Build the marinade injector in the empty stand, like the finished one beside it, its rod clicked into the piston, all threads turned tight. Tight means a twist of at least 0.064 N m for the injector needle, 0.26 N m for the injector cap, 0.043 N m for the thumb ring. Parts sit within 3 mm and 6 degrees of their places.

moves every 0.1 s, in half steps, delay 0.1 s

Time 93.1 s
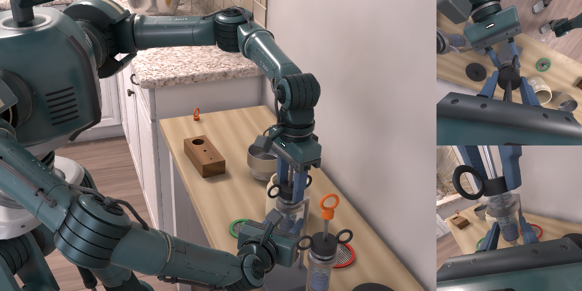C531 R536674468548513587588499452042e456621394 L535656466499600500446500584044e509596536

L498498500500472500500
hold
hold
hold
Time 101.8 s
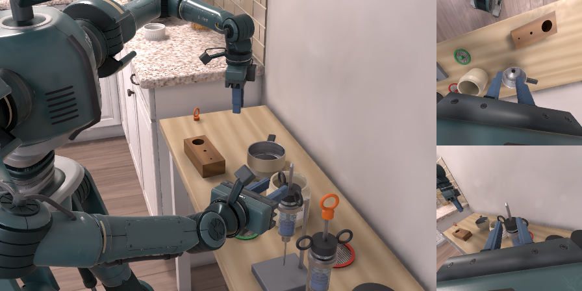C531 R526645455561514578579500438030e437605373 L512660568500600500518500598030e460602619

Re505494503 L470526604500458500500e406514521
L469526606500458500500e411514514
L468526604500456500500
L466526605502456500500
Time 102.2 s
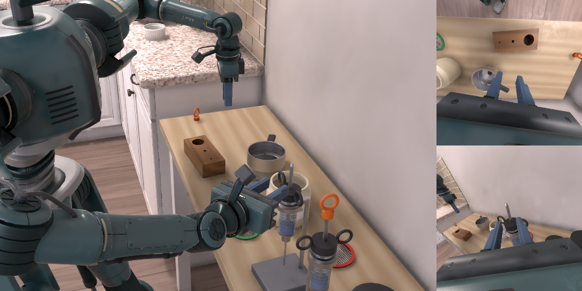C531 R526644455561514578579500438030e437604373 L505666591500600499487501599030e440605624

L466524605502458500500
L464524605500458500500e438506496
L464526605500456500500e446510495
L464526603500456500500e452508494
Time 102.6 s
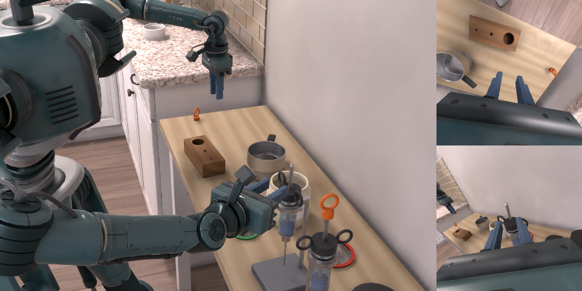C531 R526645455561514578579500438030e437604373 L497671613500600499456500590030e425605624

L464526603502458500500e466502495
L464528603502458500500e474506495
L462530604500456500500e481510496
L464532601500458500500e491510498
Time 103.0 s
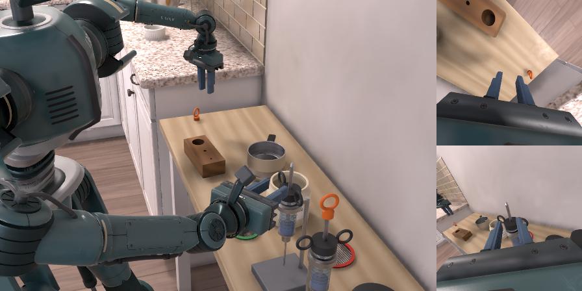C531 R526645455561514578579500438030e437604373 L489677635500600500430500572030e417607623

L463540599502462500500e500508500
L470548582502472500500e504514499
L479558557500484500500e512518500
L490556531500494500500e516518501
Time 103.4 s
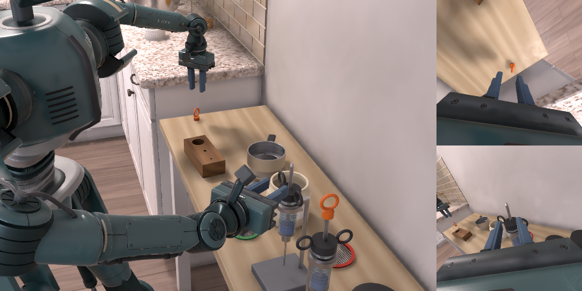C531 R526645455561514578579500438030e437604373 L481686654500600500415500552030e416609622

L497548513
L500532502
L500518498
L502508498
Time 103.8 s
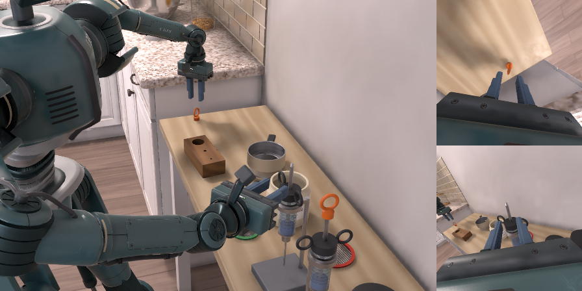C531 R526645455561514578579500438030e437604373 L480695656500600500414500551030e419612623

hold
hold
L500500500
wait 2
L498518502
L496538503
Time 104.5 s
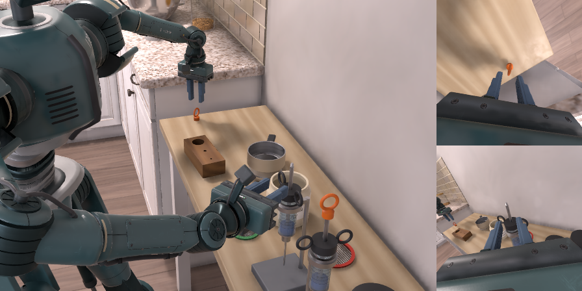C531 R526645455561514578579500438030e437604373 L480696656500600500414500551030e419612623

L498552500502500500500e514522499
L500554500
L500544500
L500530500
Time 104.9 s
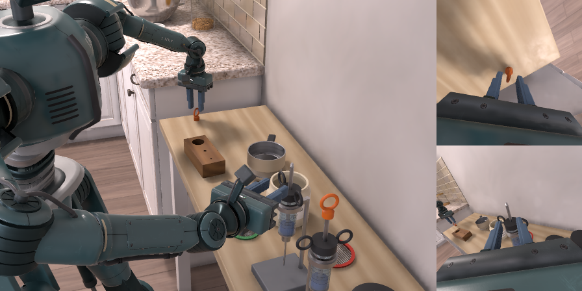C531 R526645455561514578579500438030e437604373 L480706656500600500414500551030e422616623

L500516500
L500508500
L500504500
hold
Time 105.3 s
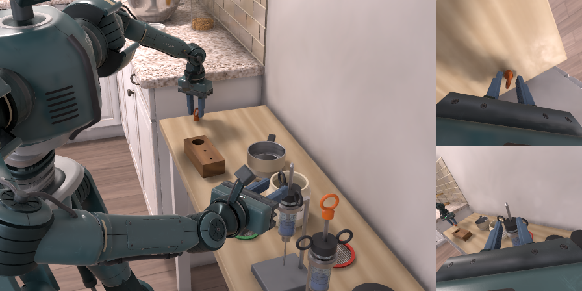C531 R526645455561514578579500438030e437604373 L480710656500600501414500551030e424618622

hold
hold
L500500500500500500470
hold
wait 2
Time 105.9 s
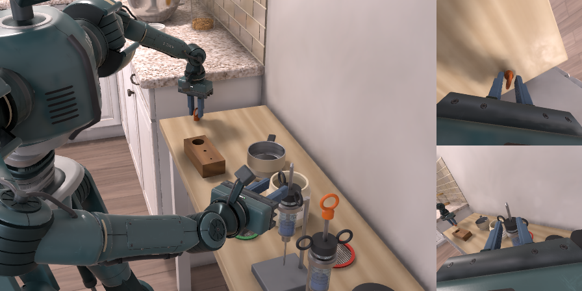C531 R526645455561514578579500438030e437604373 L480710656500600501414500551020e424618622

hold
hold
L500488500
L500466498
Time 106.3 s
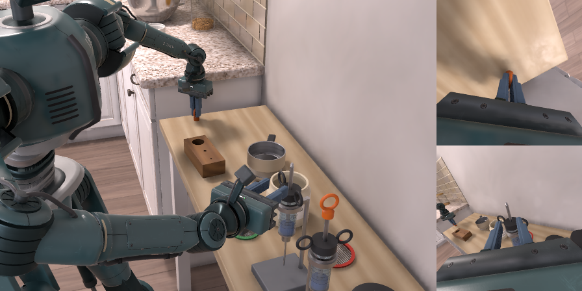C531 R526645455561514578579500438030e437604373 L480710656500600501414500551006e424618622

L505446487500502500500
R500500500 L516432468500506500500e476476501
L530430447498514500500e484478501
L540436426498522500500e492478502
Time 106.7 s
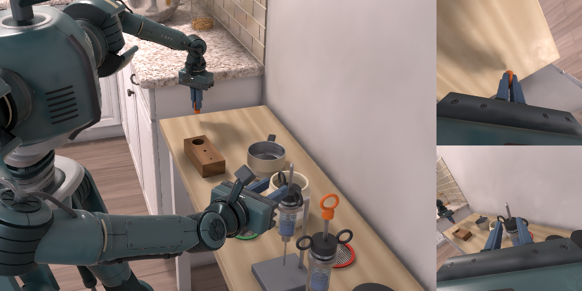C531 R526645455561514578579500438030e437604373 L481700653500600501415500553006e420613623

L545446413500528500500e505482503
L546454407500530500500e513488503
L546458405498530500500e521490504
L543460403498530500500e529492504
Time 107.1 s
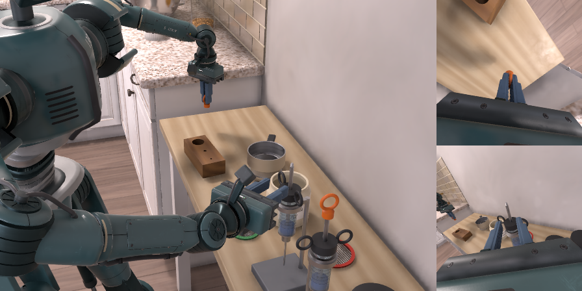C531 R526645455561514578579500438030e437604374 L491688636500600501426500568006e420609623

L543462401500530500500e533494503
L541466402500530500500e542494504
L541464402500530500500e547496503
L536464399498530500500
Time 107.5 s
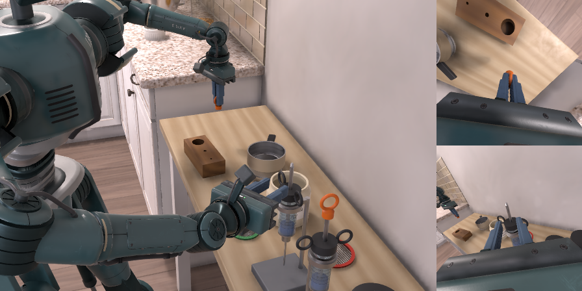C531 R526645455561514578579500438030e437604374 L500680616501600501443500582006e428608624

L536462399498530500500
L532464399498530500500
L530462398500530500500
L528460398500530500500
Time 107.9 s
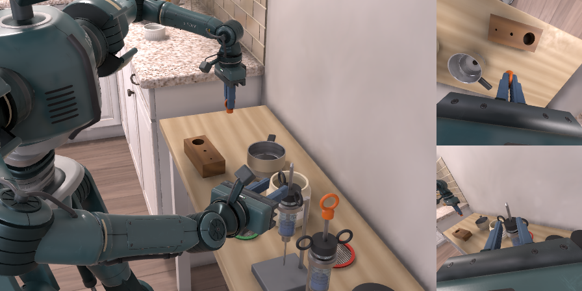C531 R526645455561514578579500438030e437604374 L508672594500600500463500593006e440606624

L526460399500530500500
L524458399498530500500
L522458398498530500500
L520456398500528500500
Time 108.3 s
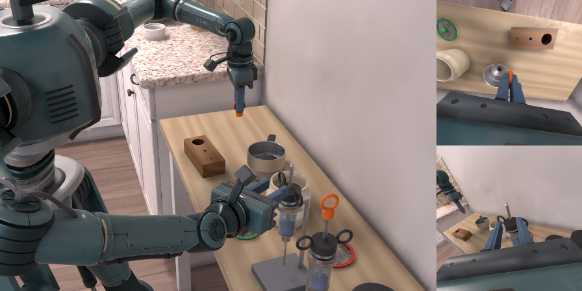C531 R526645455561514578579500438030e437604374 L514663573500600500484500599006e457603620

L520454398500528500500
L518454398500530500500
L518454398498530500500e578466443
L516452401498530500500
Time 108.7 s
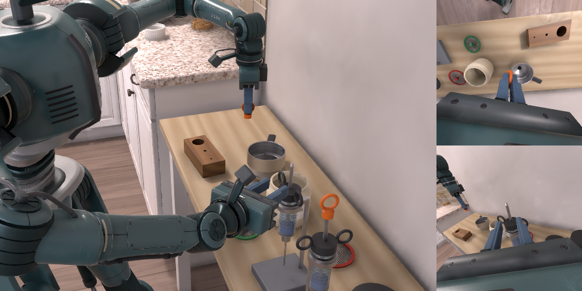C531 R526645455561514578579500438030e437604374 L519653551500600500506500600006e475598612

L516450401500530500500
L516452399500530500500
L516454399500530500500
L516454399500530500500
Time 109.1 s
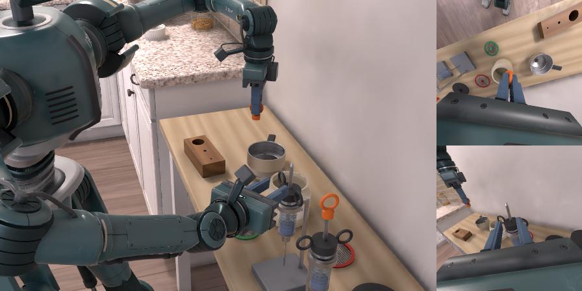C531 R526645455561514578579500438030e437604373 L523643529500600500528500596006e491591597

L516452399500526500500
L516452399498520500500
L516454401498514500500
L518456398e525468403
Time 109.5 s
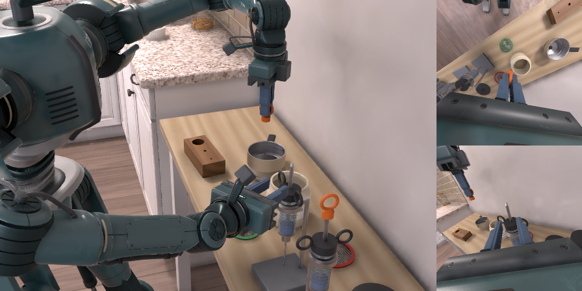C531 R526645455561514578579500438030e437604373 L526633508499600500546500589006e501585578

L518458396
L520460396
L520466398
L522472398
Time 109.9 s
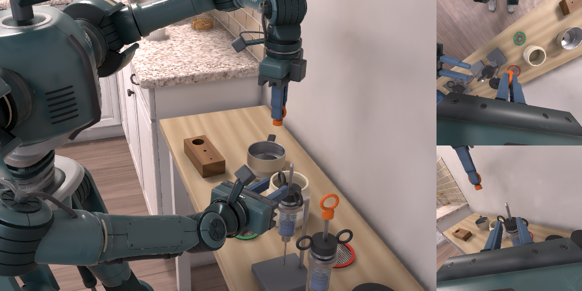C531 R526645455561514578579500438030e437604374 L531624486499600500548500588006e506579556

L519488412
L514508438
L510526467500500498500
L506534489
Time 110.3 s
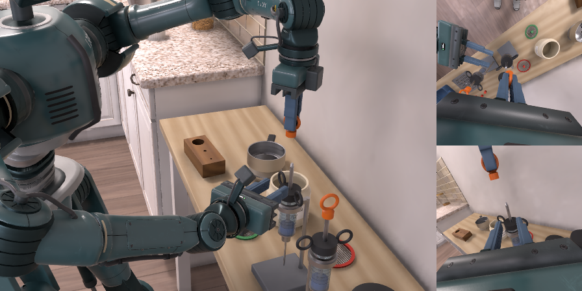C531 R526645455561514578579500438030e437604374 L534621468499600500548500588006e505578536

L502530498
L500518500
L500508500
hold
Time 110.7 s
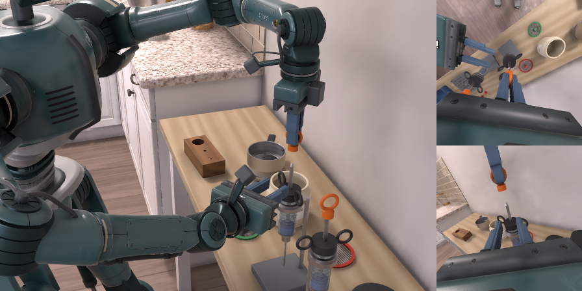C531 R526645455561514578579500438030e437604374 L535627466500600500548500588006e506580535

hold
hold
R511502516 L500516500
R525502532502498500500 L502532500500502500500
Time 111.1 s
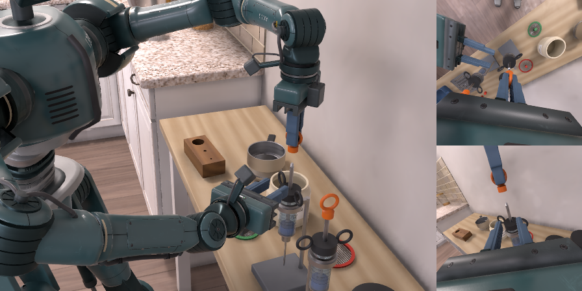C531 R527645455561514578579500438030e437604374 L535627466500600500548500588006e506580535

R536502544 L502536502
R538500545500500500500 L502528502
R530500539 L500522500
R522500528 L500516500
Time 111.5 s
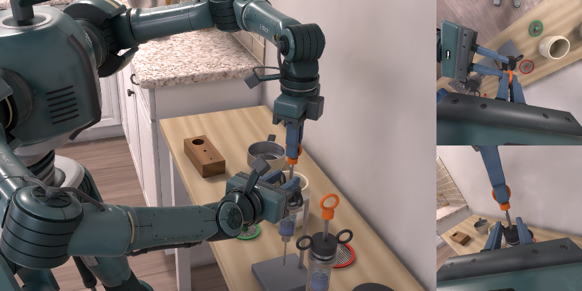C531 R534645465561514578579500439030e445606379 L535634466500600500549500587006e507584535

R513502516 L500512500
R506500509
hold
R502500502 L500506500
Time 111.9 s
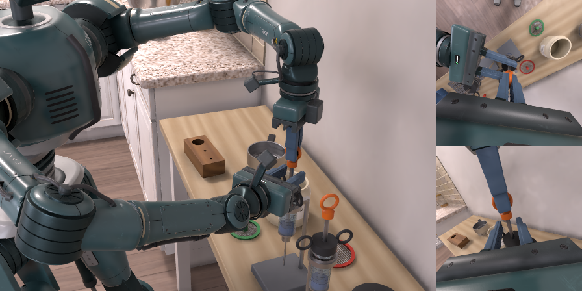C531 R536645468561514578579500439030e448608382 L535635466500600500549500587006e507584535

hold
hold
hold
R502500498500500500470 L498506500
hold
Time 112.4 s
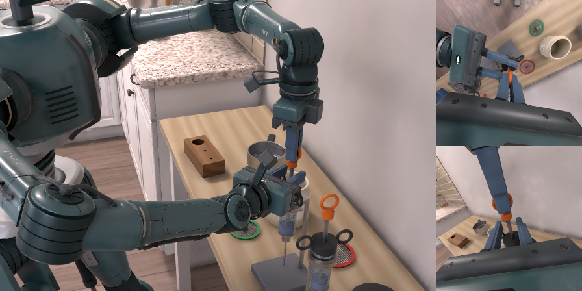C531 R536645468561514578579500439029e448608382 L535635466500600500549500587006e507584536

hold
hold
hold
hold
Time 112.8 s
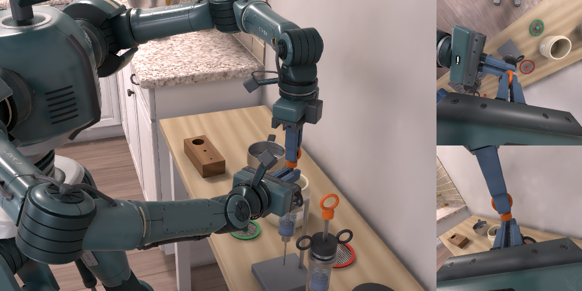C531 R536645468561514578579500439007e448608382 L535635466500600500549500587006e507584536

L500506500500506502500
L500506500500544502500
L498506500500586500500
L498506500500608500500
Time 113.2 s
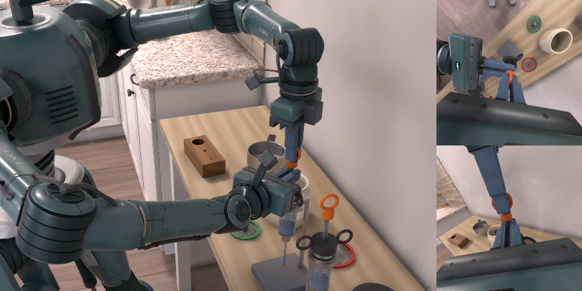C531 R536645468561514578579500439007e448608382 L535635466500600500566500575006e507585535

L498506500502612500500
L498506500502614500500
L498506500502614500500
L498506502502612500500
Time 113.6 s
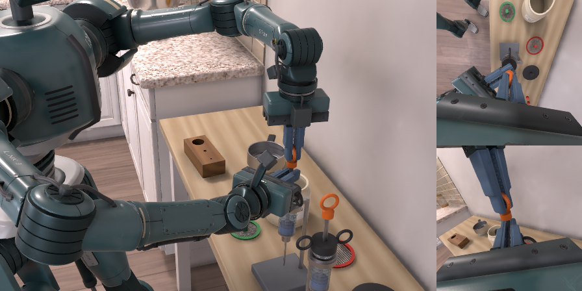C531 R536645468561513578579500439007e448608382 L535635466501600500600499504006e508586536

L498506502502612500500
L498506502502614500500
L498506502502614500500
L498506502502614500500e500498500
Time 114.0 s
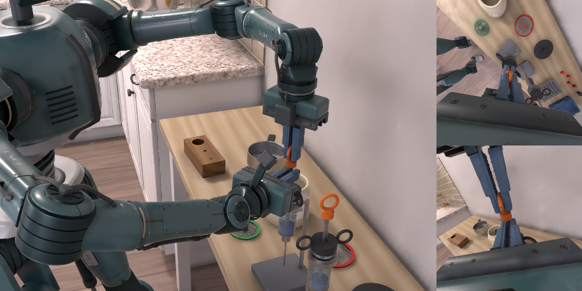C531 R536645468561513578579500439007e448608382 L535635466500600499572499430006e508588536

L500506502502612500500
L500506502502612500500
L500506502502614500500
L498506502502614498500
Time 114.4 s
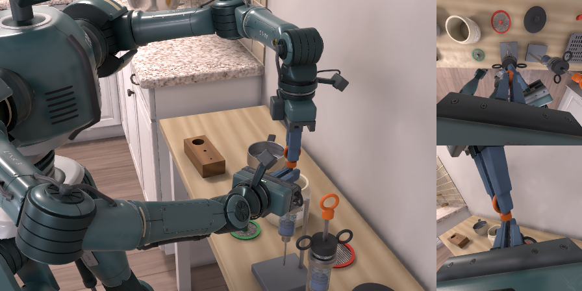C531 R536645468560514578579499439007e448608382 L535635466500600499499499400006e508588536

L498506502502612498500
L500506502502612500500
L500506502502606500536
L500504502500562500500
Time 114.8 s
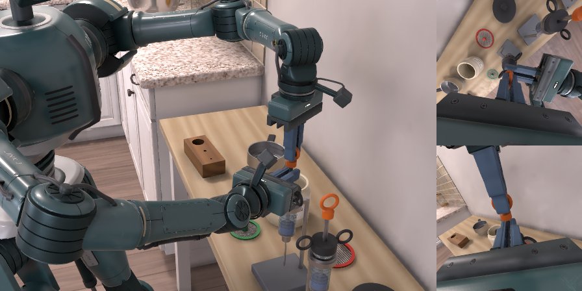C531 R536645468560514578579499439007e448608382 L535635466500600500427500432006e508590536

L500500500500508500500
L500496498500452500500
L500498498500412500500
L500500500500392500500
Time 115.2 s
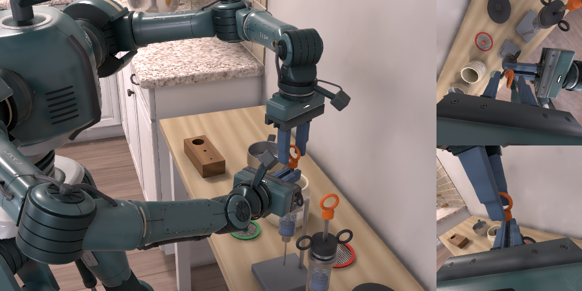C531 R536645468561514578579500439007e448608382 L535636466500600500431500428041e508590536

L500500500500390500500
L500498500500390500500
L500500498500388500500
L500500498500388500500
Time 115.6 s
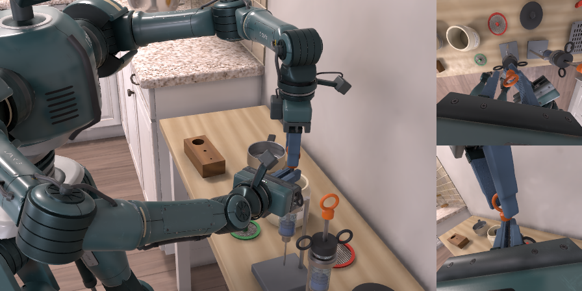C531 R536645468561514578579500439007e448608382 L535635467500600500504500400042e508589536

L500500500498390500500e500492500
L500500500498390500500
L500500500500388500500
L500500498500388500500
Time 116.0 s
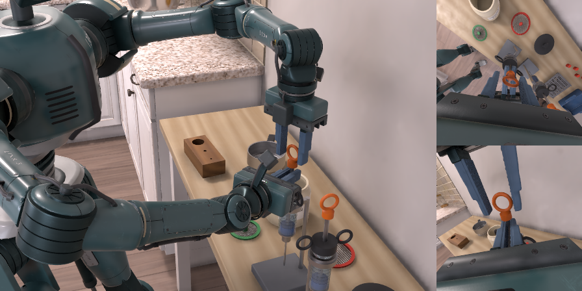C531 R536645468561514578579500439007e448608382 L535636466500600500575500434042e508588536

L500500500500390500500
L502502500500390500500
L502500500498388500500e498488500
L500500500498388500500
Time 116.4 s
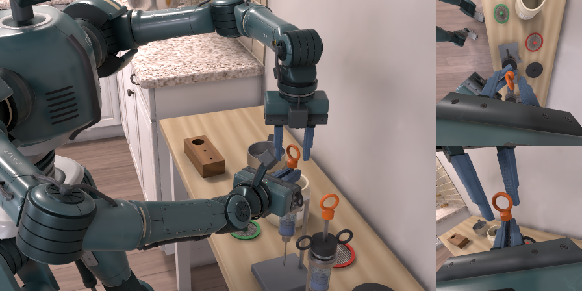C531 R536645468561514578579500439007e448608382 L535636466500600500600500509042e508587535

L500500502500388502500
L500500500500390502500
L502500500500390500500
L500500500500390500500
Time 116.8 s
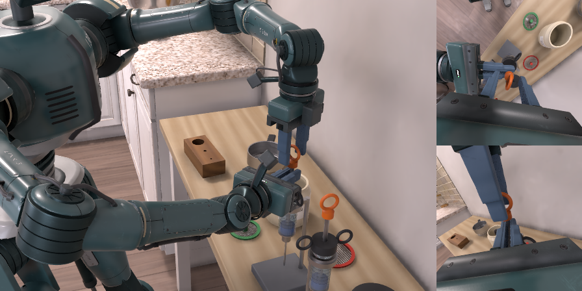C531 R536645468561514578579500439007e448608382 L535635466500600500562500579042e507585535

L500500502500388500500
L500500502500388500500
L500500502500390500500
L500500500500390500500e496484499
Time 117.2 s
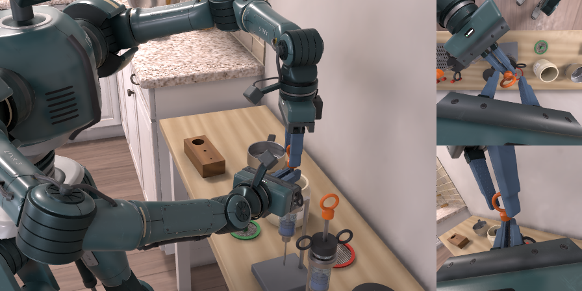C531 R536645468561514578579500439007e448608382 L535636466500600500485500599042e507583536

L500500500500388500500
L500500500500388500500
L500502500500390500500
L500502500500390502500
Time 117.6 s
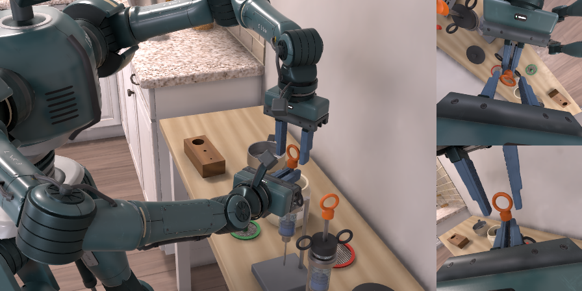C531 R536645468561514578579500439007e448608382 L535635466500600500418500557042e506581536

L500500500500396502460
L500498500500430500460
L500500500500470500464
L500502500500492500500
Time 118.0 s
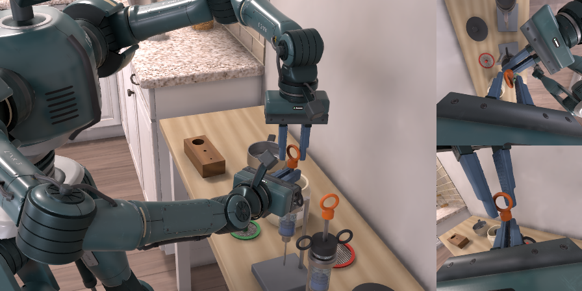C531 R536645468561514578579500439007e448608382 L535635466500600500400500500022e505579535

hold
L498500500
hold
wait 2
L500500500500546500500
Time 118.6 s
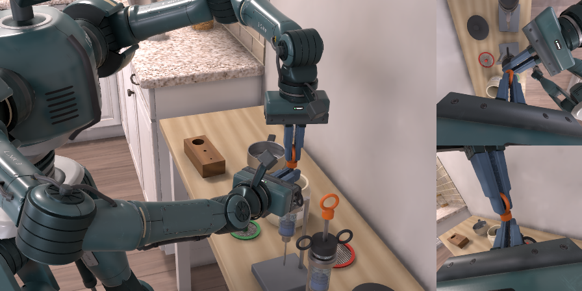C531 R536645468561514578579500439007e448608382 L535636467500600500400500498005e505579535

L500500500500592500500
L500500500500612500500
L498500500500614500500
L498500500500614502500
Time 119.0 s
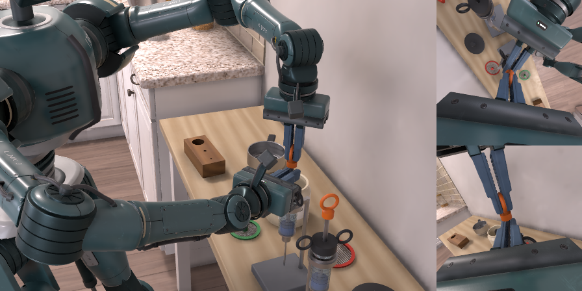C531 R536645468561514578579500439007e448608382 L535636466501600500412500548005e506580536

L498500498500614502500
L498500498500616502500
L496500501500616500500
L496500501500614500500
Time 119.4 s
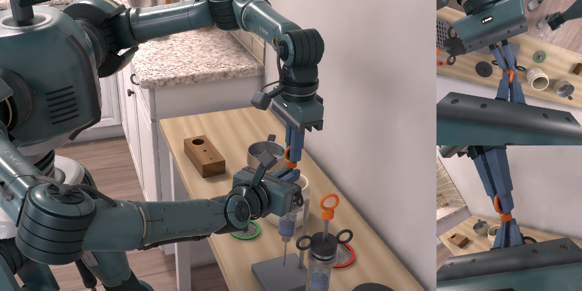C531 R536645468561514578579500439007e448608382 L536636466500600500475500597005e507583535

L496500501500614502500
L498500500502614502500
L496500501502616502500
L496500503502616502500e500502500
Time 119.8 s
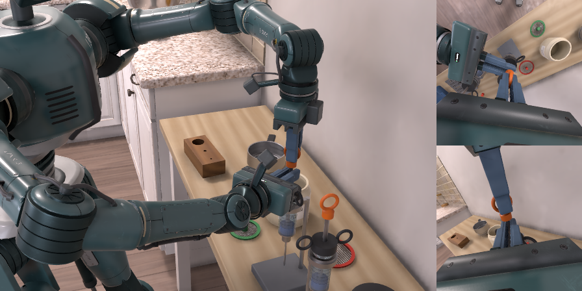C531 R536645468560514578579500439007e448608382 L535636466501600500554500584005e507585536

L496500503500614502500
L496500503500614502500
L498500502502614500500
L498500502502614500500
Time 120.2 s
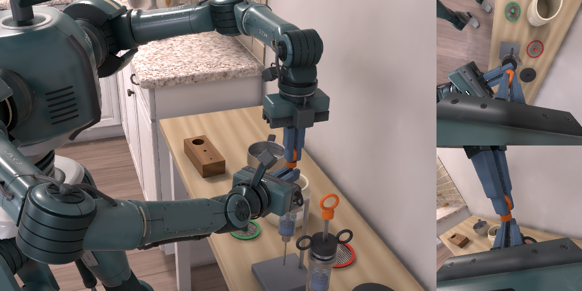C531 R536645468560514579579500439007e448608382 L535636466500600500599500517005e507586536

L499500504502614500500
L499500504502614500500
L501500504502614500500
L501500504502614500500
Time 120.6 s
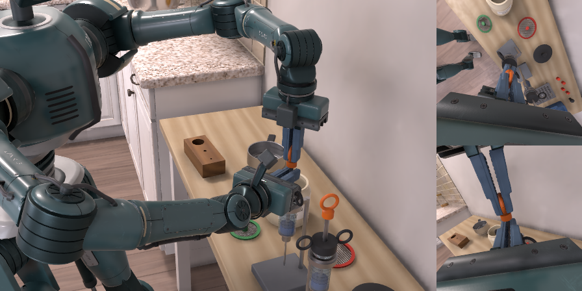C531 R536645468560514578579500439007e448608382 L535636466501600500580499439005e508588536

L501500504502614500500
L501500504500614500500
L501500504500614500500
L502500502502614500500
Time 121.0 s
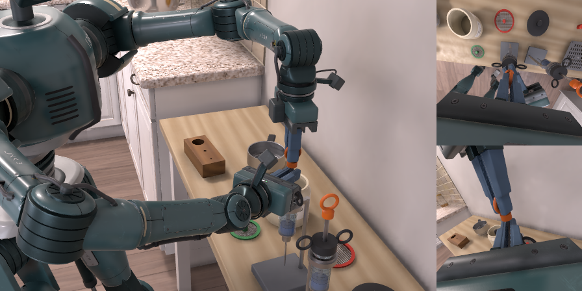C531 R536645468561514578579500439007e448608382 L535636466500600500509500400005e508589536

L502500502502614500500
L502500502500612500500
L500500502500604498537
L500500502500560498500
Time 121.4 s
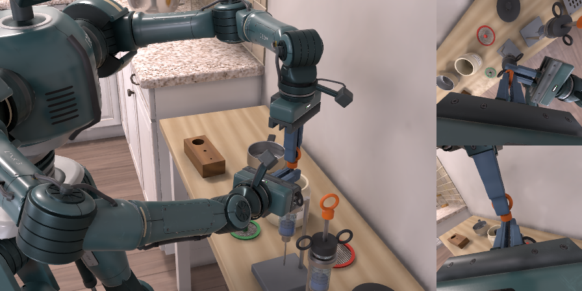C531 R536645468561514578579500439007e448608382 L535636467500600500433500426005e508591536

L500500498500508500500
L500500498500452502500e498490498
L500500498500412500500
L500500500500392500500
